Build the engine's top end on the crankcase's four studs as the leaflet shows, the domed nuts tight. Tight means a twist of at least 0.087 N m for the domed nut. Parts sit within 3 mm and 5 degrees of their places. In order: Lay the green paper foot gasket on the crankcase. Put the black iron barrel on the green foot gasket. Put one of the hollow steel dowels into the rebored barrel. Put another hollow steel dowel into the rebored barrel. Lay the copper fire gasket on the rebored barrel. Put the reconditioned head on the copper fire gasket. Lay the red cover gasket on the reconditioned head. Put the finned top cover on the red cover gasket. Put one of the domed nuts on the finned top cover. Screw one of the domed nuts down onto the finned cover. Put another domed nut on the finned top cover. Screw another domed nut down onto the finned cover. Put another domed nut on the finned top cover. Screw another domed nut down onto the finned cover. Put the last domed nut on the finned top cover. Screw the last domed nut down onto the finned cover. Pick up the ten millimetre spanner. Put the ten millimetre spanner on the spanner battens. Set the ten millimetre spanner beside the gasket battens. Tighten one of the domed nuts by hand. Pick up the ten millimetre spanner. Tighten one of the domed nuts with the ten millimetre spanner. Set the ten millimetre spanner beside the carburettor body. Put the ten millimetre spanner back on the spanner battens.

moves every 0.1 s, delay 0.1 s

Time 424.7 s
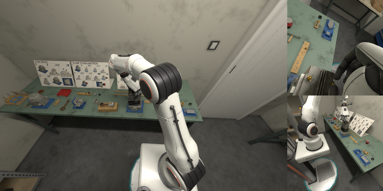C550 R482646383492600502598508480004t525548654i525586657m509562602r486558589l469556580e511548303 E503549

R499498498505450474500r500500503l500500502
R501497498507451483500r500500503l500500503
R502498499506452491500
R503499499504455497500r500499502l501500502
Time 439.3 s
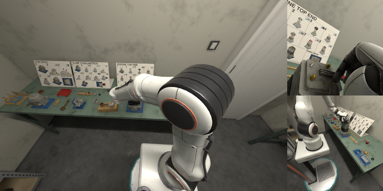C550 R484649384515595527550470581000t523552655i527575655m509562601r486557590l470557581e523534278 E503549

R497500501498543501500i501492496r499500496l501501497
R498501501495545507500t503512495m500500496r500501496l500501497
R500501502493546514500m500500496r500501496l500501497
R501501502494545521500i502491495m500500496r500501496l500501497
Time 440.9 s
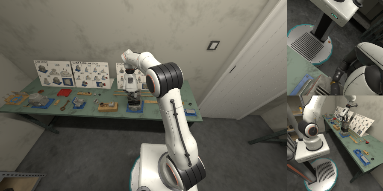C550 R481649383500598521503521402000t523554655i527578657m509563590r486560580l469559572e517552312 E503549

hold
R502498501t501505498i501494497
R502496501t500501500i500499500
R502493500501499500500t500499500i500501500
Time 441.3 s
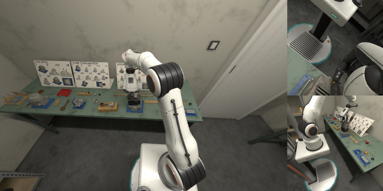C550 R481649383499598521503521402000t523554655i527578657m509563590r486560580l469559572e517552312 E503549

R502492500501495500500t500498500i500501500
R502494499501478500500t500497500i500502499
R503497499501461500500t500496500i500503499
R503498498500450500500t501496500i499506499m500499506r500500504l501498503
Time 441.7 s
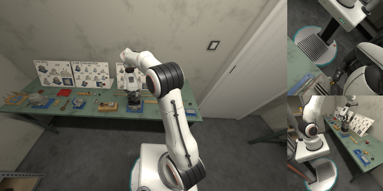C550 R481647383494598521525522406000t523552655i526580657m509563590r486560580l469559572e517551311 E503549

R504499498499445499500m500499508r500498505l501496505
R503499499497446496500i499503500m500500508r501496507l501497508
R502499500495447490500m499500509r500498508l500499504
R500500500495448482500m499500508l500500503
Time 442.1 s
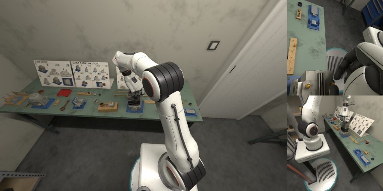C550 R482647383484598508586518452005t524548655i525586657m509562598r486557586l470556579e514548305 E503549

R499501500496450476500m500499505r500501505l500500502
R499500499501451473500m500500503r500500503
R499498498506450474500r500500503l501500502
R500497497507451482500l501500503
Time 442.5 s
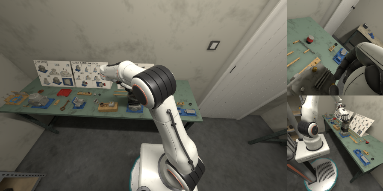C550 R483647383515599504596485525005t524548655i525586657m509562605r486557592l469556582e507547299 E503549

R501498498506452491500
R503499498504454497500
R503500497502458500500
R503500498501461501500
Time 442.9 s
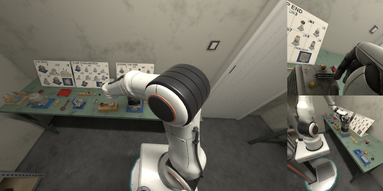C550 R484647384518595524555470578005t524548655i525586657m509562605r486557594l470556584e517537283 E503549

R502502499501462501500
R502505499501464502500
R502507498500469502500
R502505497500482501500
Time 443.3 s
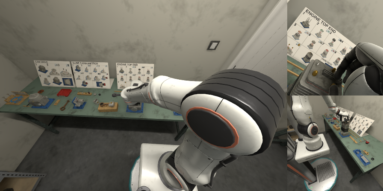C550 R483648385503595530506470595005t524548655i525586657m509562605r486557594l470556584e532532271 E503549

R502501497500494501500
hold
hold
hold
R501501500t500501500i500499500
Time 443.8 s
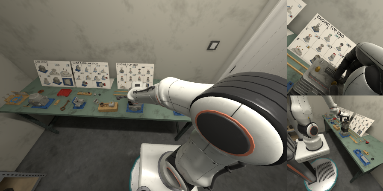C550 R483649384499595530496470595005t524548655i525586657m509562605r486557594l470556584e535531268 E503549

R501502500t500505500i500495500
R501502500500501500500i500495500
Rt500504500i500495500
Rt500503500i500495500
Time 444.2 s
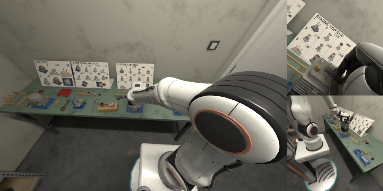C550 R483649384499595530497470595000t524552655i526582657m509562605r486557594l469556584e534531269 E503549

R500500500500503500500t500503500i500495500
R499500501500515500500t500499500i500495500
R498501501500527500500t500500499i500499499
R498501500500535499500t502506497i501496497m500500498r500500498l501500499
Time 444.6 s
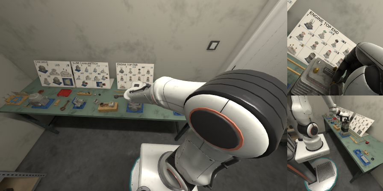C550 R483649385503595530512470595000t523551656i526577657m509562606r486557594l470556584e533531271 E503549

R498501499500539499500t502511496i501493496m500499495r500500496l501500496
R498501499499540499500t503514494i502490495r500500496
R498501500499542499500m500500495r500500496l501501496
R498501501498543500500m500500495r500500496l501501496
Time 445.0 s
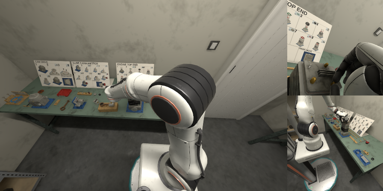C550 R484649383518595524562470573000t522552655i526576656m509561601r486557590l470556581e518536282 E503549

R499502502495545507500r500500496
R501502502494545515500t503511495m500500496r500501496l500500497
R502502502495545521500m500500496r500501496l500500497
R502502501497545524500
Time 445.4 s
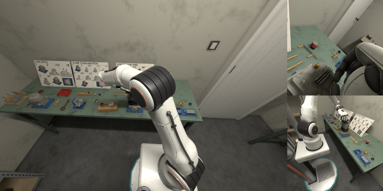C550 R483650382514599505597486519000t523553654i527577657m509562596r486557585l470557577e506547297 E503549

R502501500501545525500m500500496r500501496l500501497
R501501500505545523500
R500501500505547514500t503510496m500501497r499501497l500501498
R498501500502550506500
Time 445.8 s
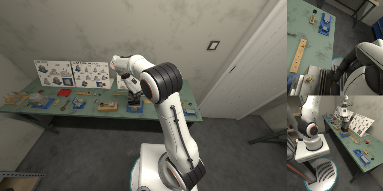C550 R482650383484598510587519454000t523553654i526578657m509562591r486558581l470558573e512548304 E503549

R497501501500551502500m500502498r499502499l500502499
R497501501500550502500
R498501502500546502500
R499501502500539501500r500502499
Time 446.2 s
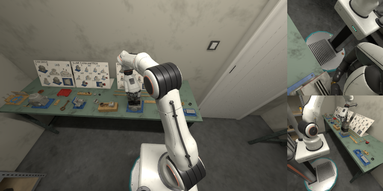C550 R481650383494598521531522407000t523553654i526578657m509564589r486560580l469560572e515551310 E503549

R500501502500523501500
hold
hold
R501498501501500501500t502507497i501491495
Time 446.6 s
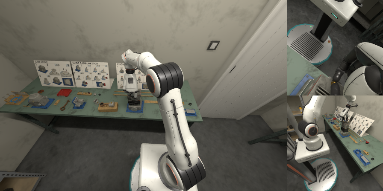C550 R481650383500598521504521402000t523553654i526578657m509564589r486561579l469560572e517552312 E503549

R501495501501500501500t501503499i501497499
R501493501501499501500t500499500i500501500
R501492500501495501500t500498500
R503494499500478500500t500496500i500502499
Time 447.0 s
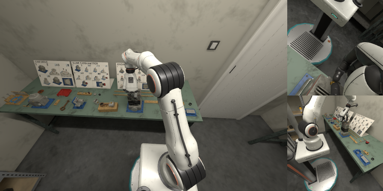C550 R481648383499598522505522402000t523554654i526579657m509564589r486561579l469560572e517552311 E503549

R503497499500461500500t500496500i500502499
R503499499500450500500t500495500i499506500m500499505r500498503l501498503
R503498498500445499500t501497500m500499508r500496505l500498505
R503498499497444496500t501499500i499503500m500499508r500497509l501497508
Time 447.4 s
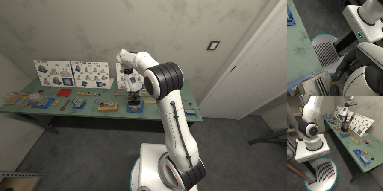C550 R482647383486598517559522423004t523548654i526584657m509563592r486560581l469559574e515550308 E503549

R502499500495447490500m500500509r500499506l501498507
R501501500495449482500m500500504r500500504l500500504
R499501499497450476500m500500503r500500503l500500502
R498499499501450472500m500500503r500500503l500500503
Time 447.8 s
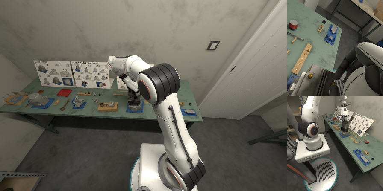C550 R483648382496600501599504488005t524548654i525585657m509563601r486558589l469557581e511548303 E503549

R498497498505451474500r500500503l501499503
R500497498507451483500m500500503r500500503
R502498498506452491500m500500503
R503499497504455497500
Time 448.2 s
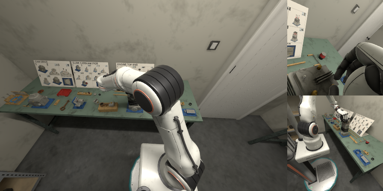C550 R484647384522596516578473556004t524548654i525585657m509562604r486557593l470556584e509543291 E503549

R502499497502458500500
R502499498501460501500
R502502499501462501500
R502505499501465502500
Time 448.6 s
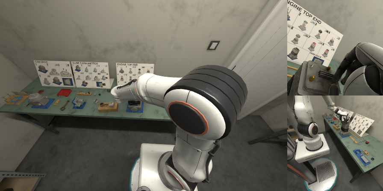C550 R484647384510595528530470591004t524548654i525585657m509562605r486557593l470556584e525533276 E503549

R502506498500470502500
R502504497500482501500
R502501497500493501500
Rm499500500
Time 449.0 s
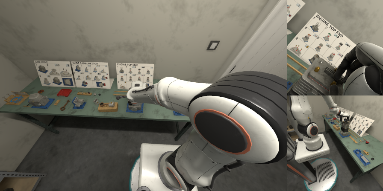C550 R483649384500595530497470595004t524548654i525585656m509562606r486557593l470556584e534531269 E503549

hold
R501500500
hold
R501501500t500505500i500495500
R500502500
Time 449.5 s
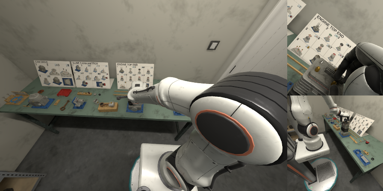C550 R483649384499595530496470595004t524548654i526585656m509562605r486557594l470556584e535531269 E503549

R500503500500501500500i500495500
Rt500503500i500495500
Rt500498500i500495500
Ri500495500
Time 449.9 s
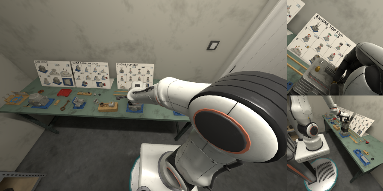C550 R483649384499595531498469595000t524552655i526580657m509562606r486557594l469556584e534531269 E503549

R500501500500509500500t500500499i500499499
R499501500500523500500t501506498i501496497m500499497r500500498l501500499
R498501499500533499500t501511497i501493496m500499495r500500496l501500496
R498501499500538499500t503513495i502491495r500500496
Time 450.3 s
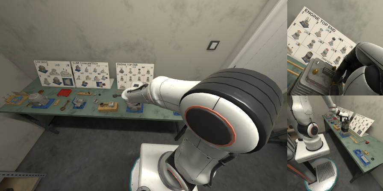C550 R484649385505595530519469593000t523550654i526577656m509562604r486557593l470556584e531532272 E503549

R498501500499540499500t503512495m500500495r500500496l501501496
R498501501499542499500m500500495r500500496l501501496
R498501501499543499500r500500496
R498502501497544504500i501492496m500500496r500501496l500501497
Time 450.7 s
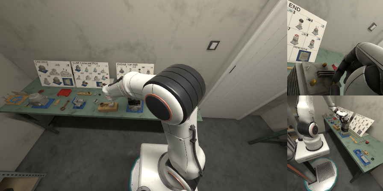C550 R484649383521595522569470566000t522552654i527576656m509562598r486557587l471557578e516538284 E503549

R499502502494545512500m500500496r500501496l500501497
R501502502493545519500
R502502502496545523500t503510496m500500496r499501496l500501497
R502502501500545525500
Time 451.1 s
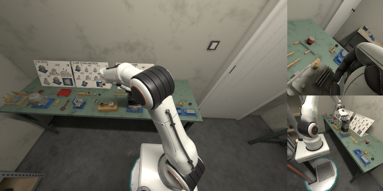C550 R483650382509600503599491509000t522553654i526577656m509562593r486558583l470558575e506548299 E503549

R502501500504545524500i502490495m500501497r499502498l499501498
R500501499505546518500
R498500500503549509500m500502498r500502499
R497501501501550504500
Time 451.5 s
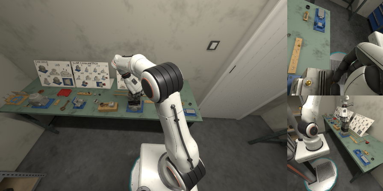C550 R482650383484598513580521444000t523554654i527577656m509563590r485560580l469559573e513548305 E503549

R497501502500550502500
R497501502500548501500
R498501502500543501500
R499501502500530502500
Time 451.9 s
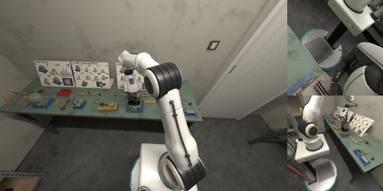C550 R481650383497598522522522405000t523554654i527577656m509564589r486561580l469559572e515552311 E503549

R500501502500513502500
hold
hold
R501498501t502507497i501493496
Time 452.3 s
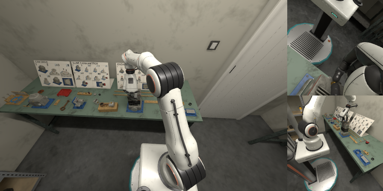C550 R481650383500598522503522402000t523554654i527577656m509564589r486561580l469559572e517552312 E503549

R501496501t500502499i500498499
R501494501500499501500t500499500i500500499
R501492500500495501500t500498500i500501499
R502494500501478500500t500497500i500501499
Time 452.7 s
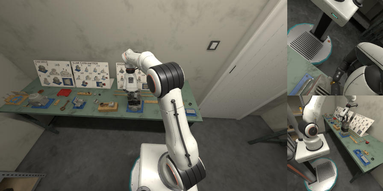C550 R481648383499598521504521402000t523554654i526579657m509564589r486561580l469559572e517552312 E503549

R503496499501460500500t500496500i500502499
R503498498500450500500t501495500i500505500m500499503r500499502l500499502
R503498499499446499500t501497500i499506500m500499508l501498505
R503498500497445496500t501499501i499504501m500499508r500497509l500498504
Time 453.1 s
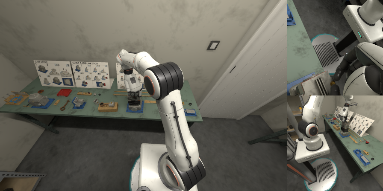C550 R482648383486598517559522422003t523549654i526583656m509563590r486560581l469558573e515550308 E503549

R502498500495446491500i499501500m500500509r500498506l501498507
R500500500495448482500m500500508r500499504l500499505
R498501499497449475500m500499507r500500503l500500504
R497500498501450472500l501500502
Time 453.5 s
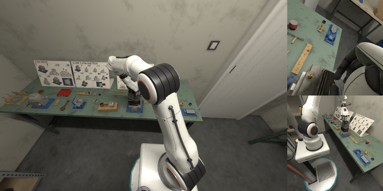C550 R483648383496600501599504488005t524548655i525586657m509562602r486558588l469556581e511548303 E503549

R499497498505451474500m500500502r500500503l501500502
R500496498507451483500r500500503l501500502
R502498498506452491500r500500503l500500502
R503499497504455497500
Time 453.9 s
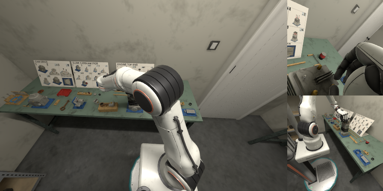C550 R484647384522596516578473556004t524548655i525586657m509562605r486558591l470556583e509543291 E503549

R502500497502458500500r500499502
R502499498501460501500
R502501499500462501500
R502504499500465501500
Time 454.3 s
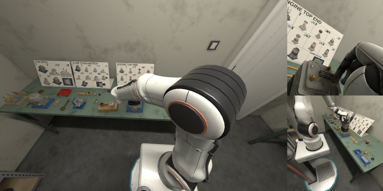C550 R484647384510595528530470590004t524548655i525586657m509562605r486557594l469556584e525533276 E503549

R502506499500469502500
R502504497500482502500
R502502497500494501500m499500501
hold
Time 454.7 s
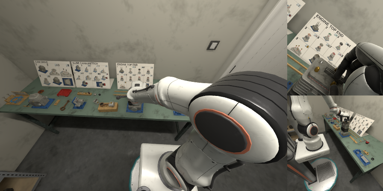C550 R483649384499595530497470595004t524548655i526585656m509562605r486557594l469556584e534531269 E503549

hold
hold
hold
hold
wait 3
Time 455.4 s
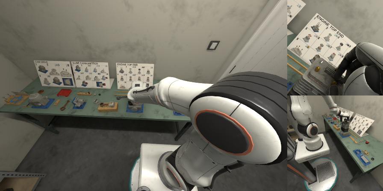C550 R483649384499595530497470595004t524548655i526585656m509562605r486557594l469556584e535531269 E503549

hold
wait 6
R500502500t501504500i500497501
R500503500t501505500i500495501
hold
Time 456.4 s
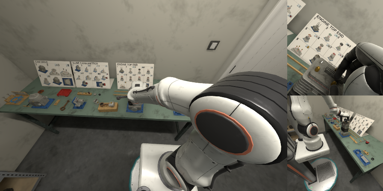C550 R483649384499595530497470595003t524549655i526585656m509562605r486557594l469556584e535531269 E503549

R500502500500500500500t500504500i500495500
Ri500494500
R499501501500503500500t499503500
R499501501500515500500t500500499i500497499
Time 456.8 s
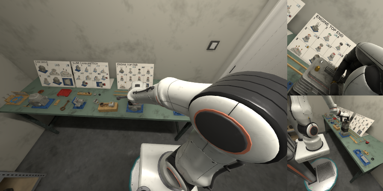C550 R483649384499595531497469595000t524553655i526580658m509562606r486557594l469556584e534531269 E503549

R499502501500528500500t501505497i501495497m500500498r500501498l501500499
R498502500500535499500t502510495i502492495m500499495r500500496l501501496
R498502500500539499500t502514494i502490494r500500496
R497502500499541499500m500500495r500500496l501501496
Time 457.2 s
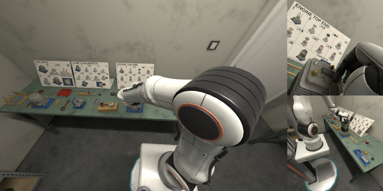C550 R484649384508595529530470590000t523552655i527576656m509562604r486557592l470556583e527533275 E503549

R497502501499542499500m500500495r500500496l501501497
R498502501498543500500t503512495r500500496l501501497
R499502502495544506500m500500496r500501496l500501497
R501503502494546514500m500500496r500501496l500500497
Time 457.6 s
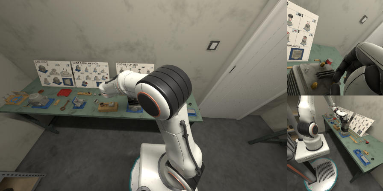C550 R484649383523596518578471555000t522553654i527577657m509562598r486557587l471558578e509542290 E503549

R502503502495546521500m500500496r500501496l500500497
R503503501497545525500m500500496r499501496l500501497
R503502500502544525500m500501496l500501497
R501501499505545522500
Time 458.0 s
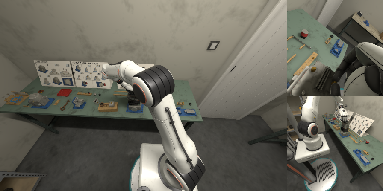C550 R483650382501600502600499493000t522554654i527578656m509562593r486558582l470558574e508549303 E503549

R499501499505548515500t504511496m500502498r500502498l500501499
R498501500503550507500
R497502501500550502500
R497502502499550501500
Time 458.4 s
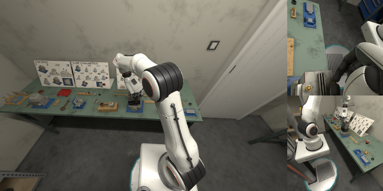C550 R482650383486598516569522431000t523554655i527578656m509564590r486560580l469560572e514549307 E503549

R498502502500546502500
R499502502500539502500
R500501502500524501500
hold
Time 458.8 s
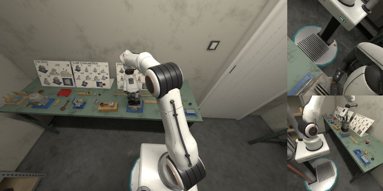C550 R481650383499598522510522403000t524554655i527577656m509564589r486560579l469560572e516552312 E503549

Rt501510495i501490496m500500499r499501500
hold
Rt500508496i501493497r500501500
R502499501t500503499i500498499m500500501r501500500
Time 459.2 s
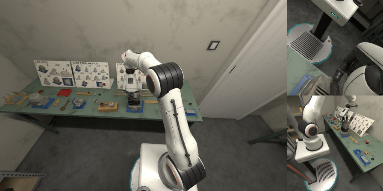C550 R481650383500598521503521402000t525554655i526576655m509564589r485561579l469560572e517552312 E503549

R502496501t500499500i500501500m500500501
R502494501500499501500t501498500r500499500
R502493500500495501500t501497500i500501499
R502495499501479500500t500497500i500501499
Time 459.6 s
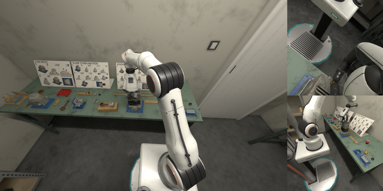C550 R481649383499598521504521402000t524554655i526579656m509564590r486561580l469560572e517552312 E503549

R502497499501461500500t500495500i500504499m500499502r500499502l500499502
R503498498500450500500i500506500m500501505r500496504l499500504
R504498498499445499500i499505501m500499509r500498508l500498505
R503498499497445496500m500500508l501497508
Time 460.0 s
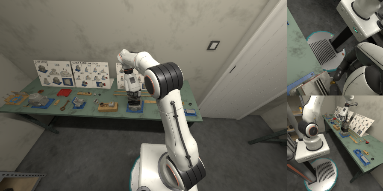C550 R482648383488597519550522417003t525549655i526583655m509564592r486559581l469559574e515550308 E503549

R502499500495446490500m500499508r500500505l502496505
R500501500495447482500m500500503r500500503l500499503
R498501500497450476500m500500503r500500503l500500503
R498500498501451472500m500500503r500500503
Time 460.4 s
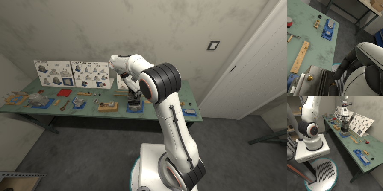C550 R482648383492600502597509479006t525548655i525586657m509563601r486557589l470556581e511548303 E503549

R499497497505452474500r500500503
R500497497507451483500r500500503l501499501
R501498498506451491500m500499502l501499501
R503499498504454497500
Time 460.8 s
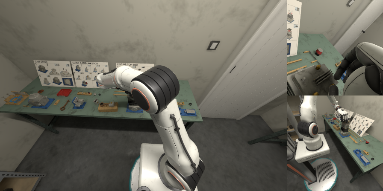C550 R484647383522597513583474549005t525548655i525586657m509563604r486557592l469556584e509543291 E503549

R502499498502458500500
R502499498501460501500
R502502498501463501500
R502505498501465501500
